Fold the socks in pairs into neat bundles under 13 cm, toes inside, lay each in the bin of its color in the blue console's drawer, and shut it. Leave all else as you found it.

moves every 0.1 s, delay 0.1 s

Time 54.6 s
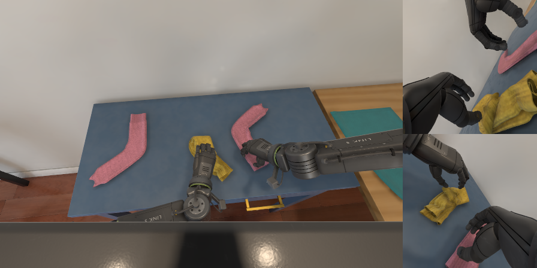C560 R539650307497600504436494576035t513516604i518562606m503563605r489563602l477565592e614561277 L501649310489574567467561428029t513481604i518440605m503440605r489440602l477438592e425625243 E500560

hold
hold
hold
hold
R479502491e492516507 L486498501495499500500t500498500i500501500m500501500r500502500l500502500e494499490
R458504482500499500500e483532514 L473497504490498500500t500492499i500504499m500503499e485497486
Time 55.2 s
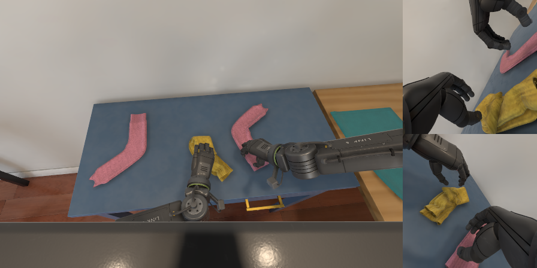C560 R538650307497600504436495576035t513516604i518562606m503563605r489563602l477565592e613562278 L500648310488574566467560427028t513481604i518440605m503441605r490441602l477438592e424625241 E500560

R440506475 L456495506483495498500t500498500i500501500m500501500e474493489
R435506472 L445493508479493497500t500493498i500504499m500503499e467489494
R450504479 L438492509477492496500t500502500i500500501m500500501e466487492
R470502486 L436492509476491495500e465484495
L436491509476491493500t500504501m500499500
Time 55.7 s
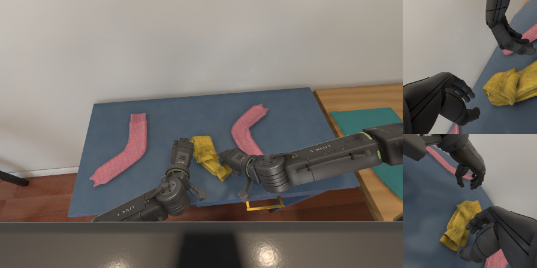C561 R518652299497600504435495576035t513516604i518562606m503563605r489563602l477565592e602575287 L480647313487589543476539411022t513477604i518443606m503442606r490442602l477440592e413621237 E500560

L436491509475490492500
L436491509475489491500
R500500500 L436492509476488490500
L442492508479488490500e459467513
L451493507482490491500e464468512
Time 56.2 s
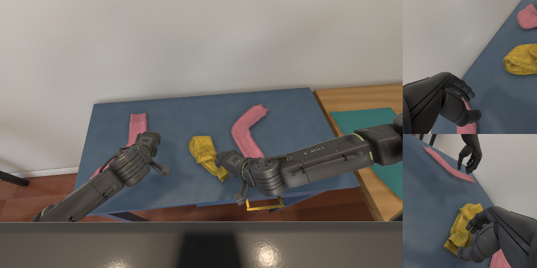C560 R517652298497600504435495576035t513516604i518562606m503563605r489563602l477565592e601576287 L455645316495599511493510401024t513479604i518443606m504442605r490442602l477440592e397611240 E500560

L467494504488493494500
hold
hold
hold
hold
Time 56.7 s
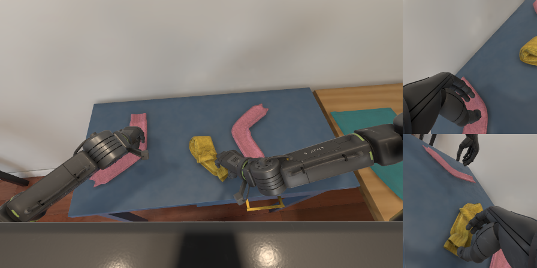C560 R517652298497600504435495576035t513516604i518562606m503563605r489563602l477565592e601576287 L447643317500600500499500400024t513479604i518443606m504442605r490442602l477440592e391605242 E500560

hold
hold
hold
R501500499
L501501499
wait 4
R498507500499499500500
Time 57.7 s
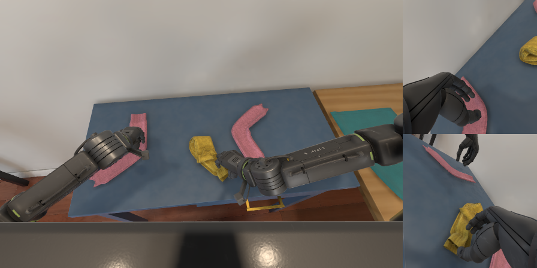C560 R517652298497600504435495576035t513516604i518562606m503563605r489563602l477565592e602576287 L447644317500600500499500400024t513479604i518443606m504442605r490442602l477440592e391605242 E500560

R496515501 L500499499
R495521501
R496523500
R498520500
R500517499
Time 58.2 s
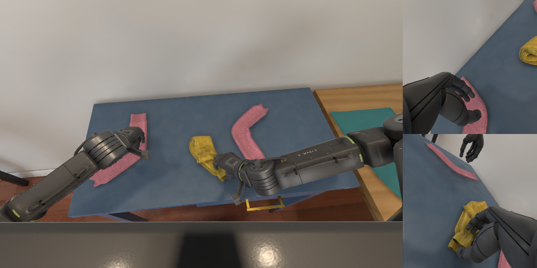C560 R516659299497600503434495575035t513516604i518562606m503563605r489563602l477565592e599579287 L447644317500600500499500400024t513479604i518443606m504442605r490442602l477440592e391605242 E500560

R500511499
hold
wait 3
Ri500499499l500499500
R500502500t500504501i500494500m500496501r500495500l500495500
R499502501t500504500i500495500
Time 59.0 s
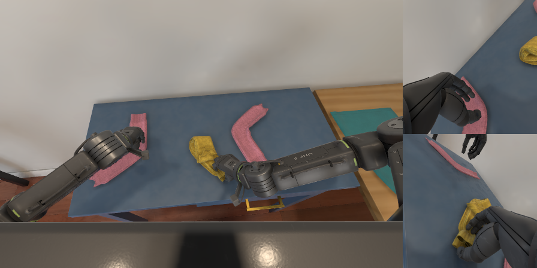C560 R516662299496600504434495575034t513516604i518562605m503562604r489563602l477565592e598582287 L447644317500600500499500400024t513479604i518443606m504442605r490442602l477440592e391605242 E500560

R498502501t500505500m500496501r500495500l500495500
R499503501t500505500i500494500m500496501r500495500l500495500
R499503501m500496501r500495500l500495500
R499502501t500504500i500494500m500496501r500495500l500495500
R499503501t500505500i500493500m500496501r500495500l500495500
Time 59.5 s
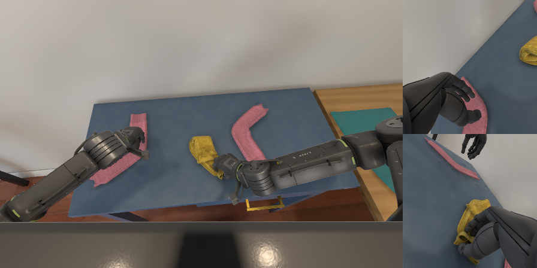C560 R515662300496600504434494575021t513522605i518555606m503556605r489554602l477556592e598582287 L447644317500600500499500400024t513479604i518443606m504442605r490442602l477440592e391605242 E500560

R499503501i500493500m500496501r500495500l500495500
R499503501t499505500i500493499m500496500r500495500l500495500
R499503501t499505500i500492499m500495500r500495500l500495500
R499503501t500506499i500492499m500496500r500495500l500495500
R499501502499500499500t500507500i500493499m500496501r500495500l500495500
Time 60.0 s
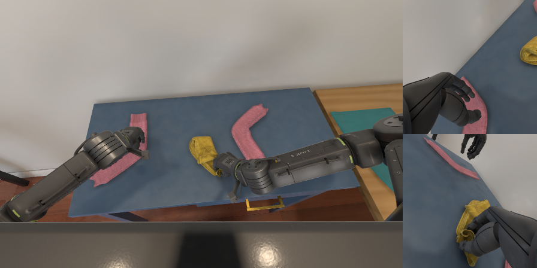C560 R514662301496600504434495575008t513527605i518547606m503549604r489547602l477548592e597582288 L447644317500600500499500400024t513479604i518443606m504442605r490442602l477440592e391605242 E500560

R497492504496500496500t500507500i500493498m500496501r500494500l500495500
R495481506491500493500t500507499i500494498m500496500r500494500l500495500
R491471511488500491500t500503498m500495500l500495500e479462532
R487465516486500490500m500494500
R483465522486500489500t500503499i499499500
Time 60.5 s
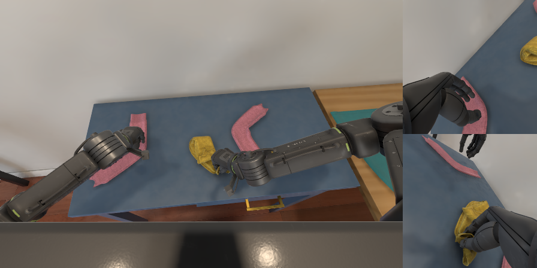C560 R512656303503600495434506575002t513529605i518542605m503544606r489539602l476541592e592573296 L447644317499600500499500400024t513479604i518443606m504442605r490442602l477440592e391605242 E500560

R479468527486500488500t500507498i499499499m501499499
R476472531486500488500t501514496i499495498m501498498
R473477534485500489500t502521493i499491496m501496497
R472483535485500489500t502523492i499490496m500494497
R471489536486500489500
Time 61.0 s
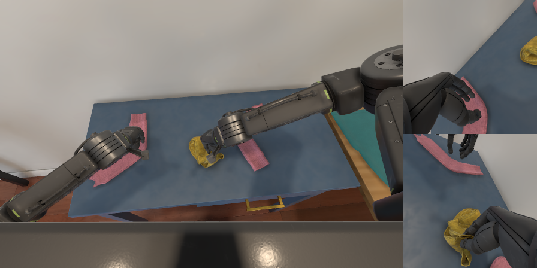C561 R505646314518595476437530572000t513529605i518541605m503542605r489539602l477539592e575557307 L447644316499600500499500400024t513479604i518443606m504442605r490442602l477440592e391605242 E500560

R471497535486500489500t502523491
R473504533486500490500i498489495
R476512528486500490500e452527504
R480519523486500490500e455535499
R485525517486500490500i494491496e454539496
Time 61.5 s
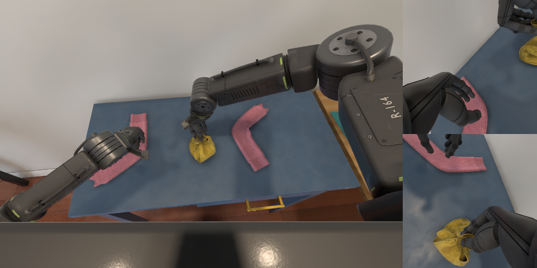C561 R495646327532585459443552564000t512531605i522540605m502541605r489539602l477539592e556561311 L447644316500600500499500400024t513479604i518443606m504442605r490442602l477440592e391605242 E500560

R490528511487500490500e454537493
R494522506490500493500e465527493
R497513502i500488495
Rm502494497
hold
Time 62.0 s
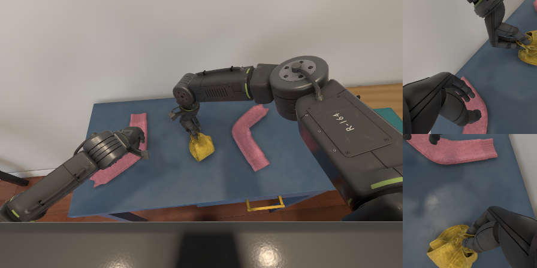C561 R491653331540574447449567555000t510532605i514542605m502542605r489539602l477539592e544570308 L448644316500600500499500400024t513479604i518443606m504442605r490442602l477440592e391605242 E500560

hold
Rm501493497
R501500499
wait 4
R501498500t504520492m501494497l500501500
R500497500t503512496i502495498m500500499r500506501l499505501
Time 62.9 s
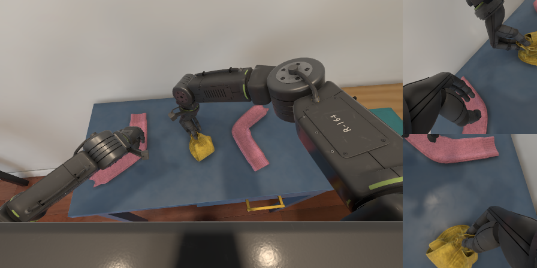C561 R491654331540574447449567555000t511531605i515542605m503542606r489539602l477539592e544570309 L447643316500600500499500400024t513479604i518443606m504442605r490442602l477440592e391605242 E500560

R500497501t502498499i502507500m500510500r500511500l498513501
R499497501t501490500i502516501m500513500r500515500l499518501
R499497501t501488500i502517500m501514499l501513500
R499496502i501510500m500508500r501509500l501506499 L502499501500499500500
R497492505t500496500l502504499 L509499508500497500500
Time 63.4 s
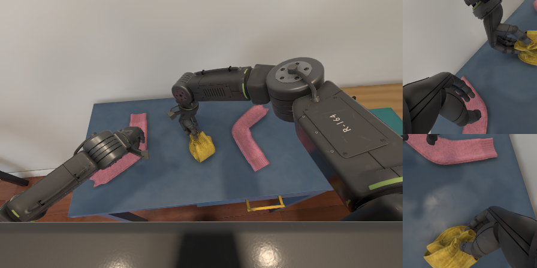C561 R491653331540574447449567555024t513521605i518559606m503557605r489555603l476557593e543570309 L448643316500600500499500400024t513479604i518443606m504442605r490442602l477440592e391605242 E500560

R495486510502499501500i500499500l501503499e497501499 L517499517500494499500
R499482518507496505500t500501500 L525499525500492499500e518506541
R505481525512491511500t500501500m500499500 L527498527500491499500e501480565
R512484529517487516500 L519498520500493500500e491470560
R517487531519484519500 L508499511500495501500e490474540
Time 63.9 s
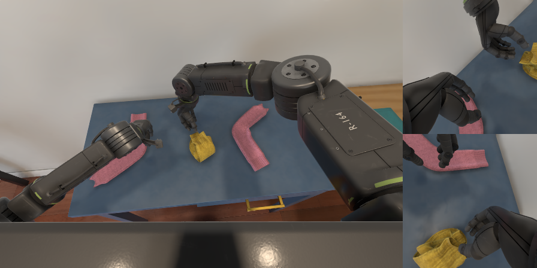C561 R491648339537583457440556557024t513521605i518558606m503558605r490557603l477560592e548568309 L456643325501600500508500400024t513479604i518443606m504442605r490442602l477440592e395604257 E500560

R519489530520484521500
R521490530520483522500
R522491530519484523500
R523492530518484523500
R521494528516486522500
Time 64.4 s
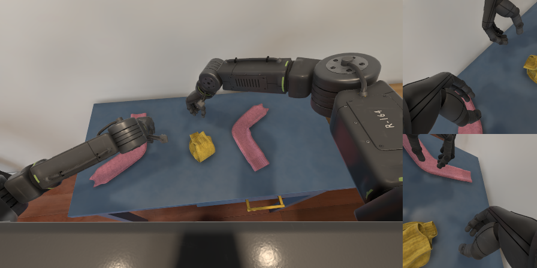C561 R497645352517598487417521551024t513521605i518558606m503557605r490558603l477560592e567568308 L456643326500600500510500401024t513479604i518443606m504442605r490442602l477440592e393601262 E500560

R518495525513488519500
R513497517509492513500
hold
R504499503 L500499499
hold
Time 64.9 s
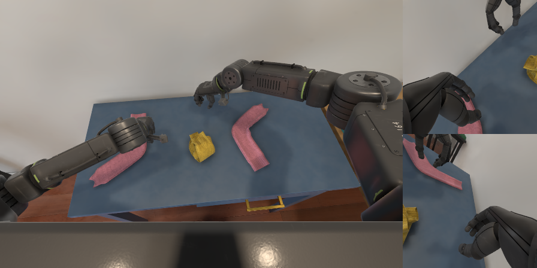C561 R501643359500600500409500542024t513521605i518558606m503557605r490558603l477560592e574573304 L456643326500600500510500401024t513479604i518443606m504442605r490442602l477440592e393600262 E500560

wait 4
R500499498
hold
hold
hold
B500499504
B502498513
B505496527
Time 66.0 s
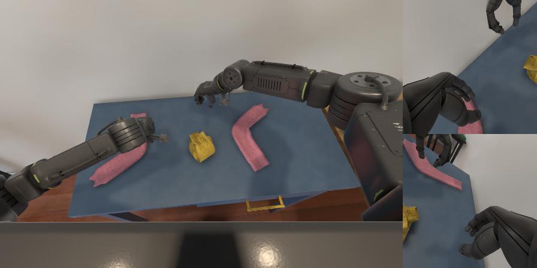C561 R501643359500600500409500542024t513521605i518558606m503557605r490558603l477560592e574573305 L456643326500600500510500401024t513479604i518443606m504442605r490442602l477440592e393601261 E500560

R500499499 B508494540
B510492552
B511491562
B513490570
B514489575
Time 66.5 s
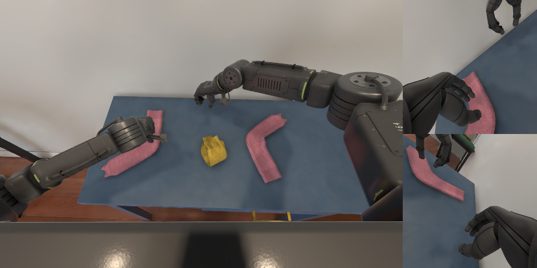C561 R501643359500600500409500542024t513521605i518558606m503557605r490558603l477560592e572573307 L455643326500600500510500401024t513479604i518443606m504442605r490442602l477440592e392600259 E500560

B514489576
B514489575
B513489572
B512490566
B510492557
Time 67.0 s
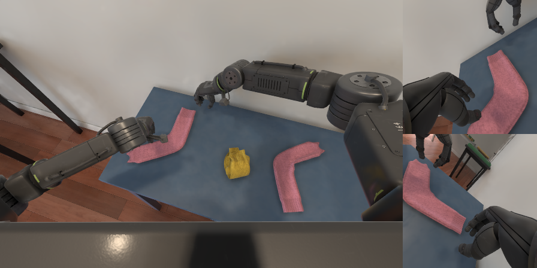C561 R501643359500600500409500542024t513521605i518558606m503557605r490558603l477560592e573573306 L456643326500600500510500401024t513479604i518443606m504442605r490442602l477440592e392600260 E500560

B509493546
B506495534
B504497520
hold
hold
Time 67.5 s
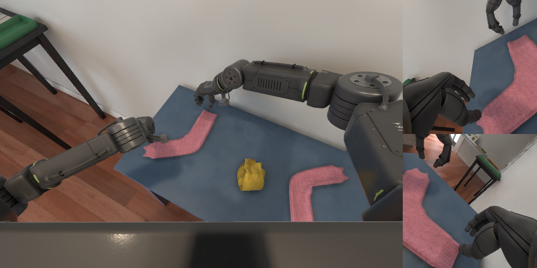C561 R501643359500600500409500542024t513521605i518558606m503557605r490558603l477560592e574573304 L456643325500600500510500401024t513479604i518443606m504442605r490442602l477440592e393600261 E500560

hold
hold
hold
R499510499 L499510499
R498520499 L498521498
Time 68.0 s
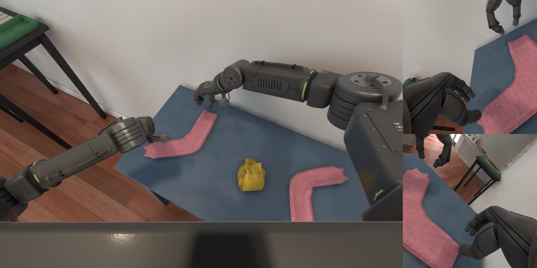C561 R501643359500600500409500542024t513521605i518558606m503557605r490558603l477560592e574574304 L456643326500600500510500401024t513479604i518443606m504442605r490442602l477440592e393601262 E500560

R497532498 L497533497
R496539498 L497539497
R497537498501499500500 L498537497
R498532498 L499532497
R500524499 L499524498
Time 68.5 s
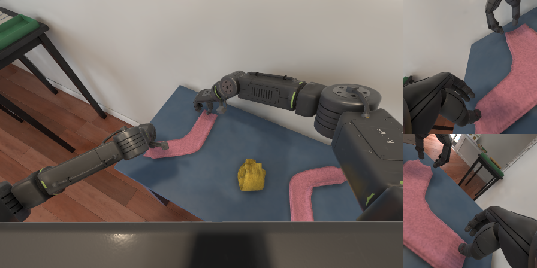C561 R500656359500600500409500542024t513521605i518558606m503557605r490558603l477560592e569582302 L455656325500600500510500401024t513479604i518443606m504442605r490442602l477440592e395604258 E500560

R501519498 L500518498
L500511499
L500506499
R500501499
hold
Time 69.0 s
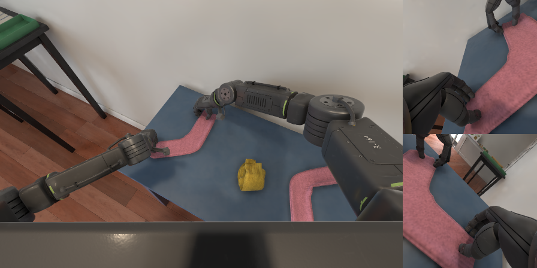C561 R500662359500600500409500542024t512521605i518558606m503557605r490558603l477560592e566586301 L454662325500600500510500401024t513479604i518443606m504442605r490442602l477440592e396605257 E500560

Li500499499
hold
hold
R500502498t500504500i500495500m500496500r499496500l500497500 L502501500t500497500i500503500m500503500r500503500l500503500
R499502498t500506500i500494500m500495500r499494500l500495500 L502501501t500496500m500504500r500505500l500505500
Ri500493500m500494500r500494500 L502501501m500504500r500505500l500505500
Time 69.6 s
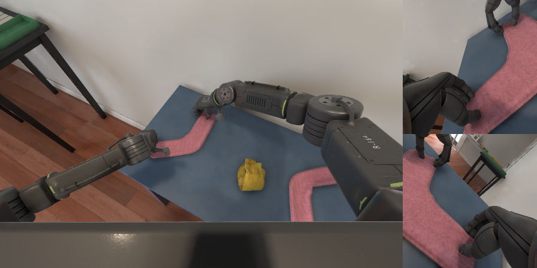C560 R500662359500600500409500542019t512522605i518554606m503554606r489554603l477557592e566586302 L454662325500600500510500401021t512478604i518444605m504445605r490445602l477443592e396606258 E500560

R499502498t501506500i500493500m500494500r500494500l500495500 L502501501t500496500i500504500m500504500r500505500l500505500
R499502498t501506500i500493500m500494500r500494500l500495500 Lt500496500m500504500r500505500l500505500
Rt501506500i500493500m500494500r500494500l500495500 L501501501i500504500m500504500r500505500l500505500
R499502498t501507500i500493499m500494500r500494499l500495500 Lt501496500i500504500m500504500r500505500l500505500
Rt501508499i500492498m500494499r500494499l500495500 Lt501495500i500504500m500504500r500505500l500505500
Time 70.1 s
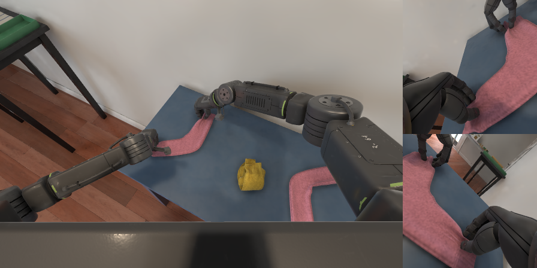C560 R499662359500600500409500542004t511528605i518544606m503545606r489545602l477550592e566586302 L455662326500600500510500401012t512474604i517449605m504450605r489452602l476450592e396606258 E500560

Rm500494499r500494500l500495500 L501501501t501495500i500504500m500504500r500505500l500505500
R499502498t502505499i500497499r500495500l500495500 L501500500t501495500i500504500m500504500r500506500l501506500
R500496497t502512497i499495498m501498499l500493500 L501495499499500500500t501495500i500504500m500505500r500506500l501506500
R501489495500500501500t503519494i499492497m501496498e509490503 L502487498497500500500t501495500i500505500m500505500
R503475493500500502500t504524491i498490496m501495497 L503474495493500500500t501494500i500505500m500505500l500503500e495490511
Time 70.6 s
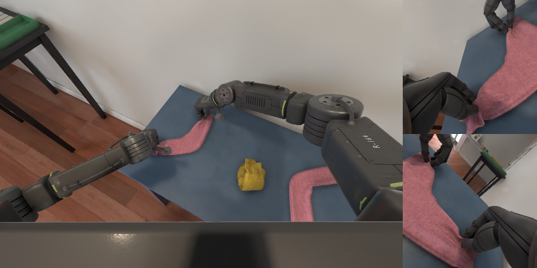C561 R499661358500600500409500541000t511530605i518541605m503542606r489538602l476541592e567585302 L455661326500600499510499401000t512468605i518455606m503457605r489461603l477459592e397606258 E500560

R505461491501500502500 L505461493490500499500t500494500i500506499m500505500e493483519
R506452488501500503500i499489495 L507452491488501499500t500492499i500506498e485460539
R507448487501500503500 L508449490487501498500t500491498i500504499m500503499e480437554
R507445487501500503500 L506446490486500499500t501485495i499508497m500505497e480419561
R508441486501500503500 L503442488484499499500t502479492i498511496m501507496e485410556
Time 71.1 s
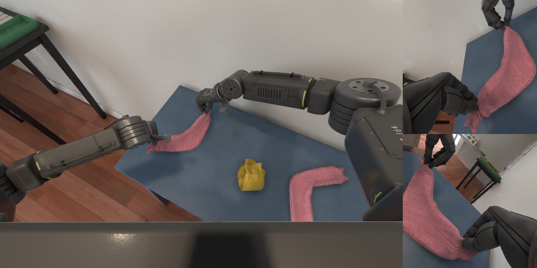C561 R501646355497600502409497542000t510531605i514542605m504542606r489538602l477540592e576576303 L458646323502599487509487401000t513467606i518456606m503459607r489461602l477460592e393596268 E500560

R508439486501500503500 L502439487483499499500t502476490i498513495e492413545
R508440485501500503500 L502440487483499499500e497423533
R506450487 L503449489486499499500e501441522
R504467491 L502466492490499500500e502463513
Le502480507
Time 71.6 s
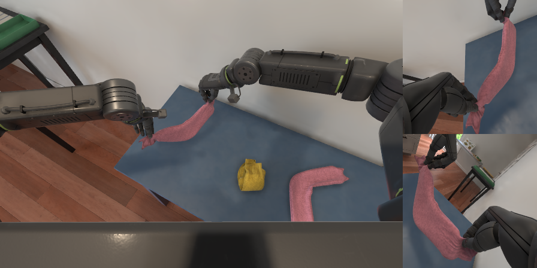C561 R503624350494600504409493542000t510531605i514542605m504542606r489538602l477540592e588562301 L460624318504594467510467406000t512467606i517457606m504459606r489461602l477460592e389563285 E500560

hold
R500497499
hold
hold
hold
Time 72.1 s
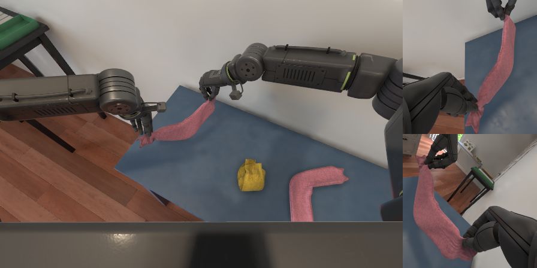C561 R503622350494600503409493542000t510531605i514542605m504542606r489538602l477540592e588561300 L460622317504593464510464407000t512467606i517457606m504459606r489461602l477460592e389561286 E500560

hold
L501499500
hold
hold
hold
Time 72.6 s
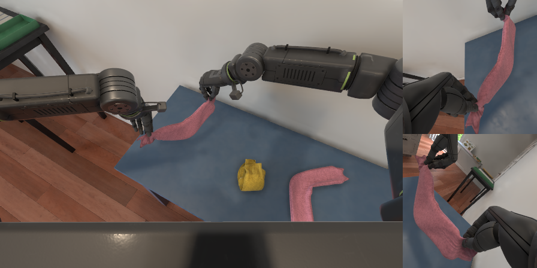C561 R504622350494600503409493542000t510531605i514542605m504542606r489538602l477540592e588561300 L460622318504593464510464407000t512467606i517457606m504459606r489461602l477460592e389561286 E500560

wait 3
B500500498
B500500491
B500500481
B501499470
B501499461
B501499452
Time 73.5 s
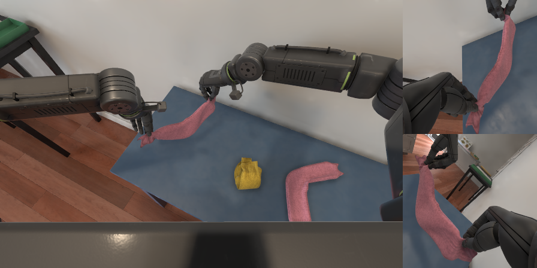C561 R504622350494600503409493542000t510531605i514542605m504542606r489538602l477540592e589561301 L460622318504593464510464407000t512467606i517457606m504459606r489461602l477460592e390561286 E500560

B501499444
B502499436
B502499430
B501499425
B501498422
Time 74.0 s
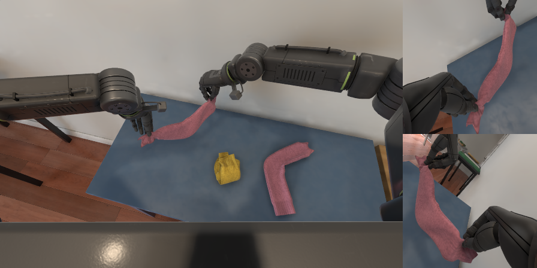C561 R504622350494600503409493542000t510531605i514542605m504542606r489538602l477540592e588561300 L460622318504593464510464407000t512467606i517457606m504459606r489461602l477460592e389561286 E500560

B502498419
B502499417
B502499417
B502498419
B502498421
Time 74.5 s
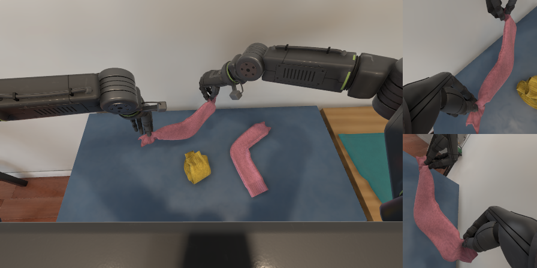C561 R503622350494600503409493542000t510532605i514542605m504542606r489538602l477540592e588561300 L460622318504593464510464407000t512467606i517457606m504459606r489461602l477460592e389561286 E500560

B501499425
B501499430
B501499437
B501499444
B501499452
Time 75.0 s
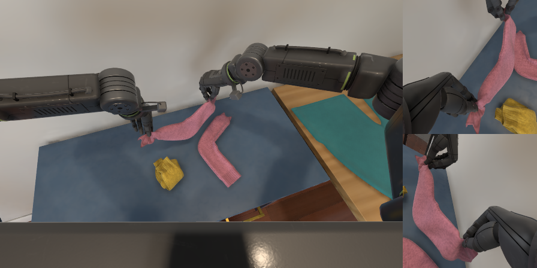C561 R503622350493600503409493542000t510532605i514542605m504543606r489538602l477540592e590561299 L460622318503593464510464407000t512467606i517457606m504459606r489461602l477460592e390561288 E500560

B501499461
B501499471
B501500481
B500500491
hold
